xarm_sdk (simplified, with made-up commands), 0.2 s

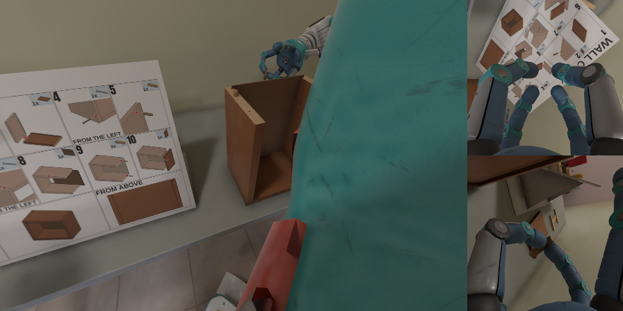R 271 -491 200, 36 89 -28, 87 -21 45, 3, tips 0 -8 111, 80 0 120, 0 9 110, -89 0 114. L 441 127 341, 38 -44 -82, 76 65 0, 23, tips 0 18 123, 18 0 123, 0 -18 123, -18 0 123. Base. Head -60 45. Camera 117 -70 353, 36 -61 -71, -86 -51 0
right.set_servo_cartesian([271.2, -491.0, 200.4, 121.8, -57.9, 130.4])
right.set_gripper_position(21)
right.move_thumb(0.0, -7.9, 110.7)
right.move_index(80.4, 0.0, 119.6)
right.move_middle(0.0, 8.6, 110.4)
right.move_ring(-89.1, 0.0, 113.9)
left.set_servo_cartesian([440.7, 127.3, 341.1, 179.7, 35.3, 130.4])
left.set_gripper_position(155)
left.move_thumb(0.0, 18.1, 123.4)
left.move_index(18.4, 0.0, 123.5)
left.move_middle(0.0, -18.4, 122.9)
left.move_ring(-18.0, 0.0, 123.4)
base.move(0.0, 0.0, 0.0)
head.move(-59.6, 44.9)

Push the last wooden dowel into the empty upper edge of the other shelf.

right.set_servo_cartesian([263.3, -493.2, 207.2, 121.6, -63.0, 124.9])
right.set_gripper_position(0)
right.move_thumb(0.0, -5.3, 109.0)
right.move_index(80.1, 0.0, 119.8)
right.move_middle(0.0, 3.9, 107.2)
right.move_ring(-89.2, 0.0, 113.8)
left.set_servo_cartesian([440.8, 127.5, 341.4, 179.7, 35.3, 130.4])
left.set_gripper_position(158)
left.move_thumb(0.0, 18.0, 123.3)
left.move_index(18.5, 0.0, 123.4)
left.move_middle(0.0, -19.0, 123.3)
left.move_ring(-18.1, 0.0, 123.4)
head.move(-59.4, 44.9)
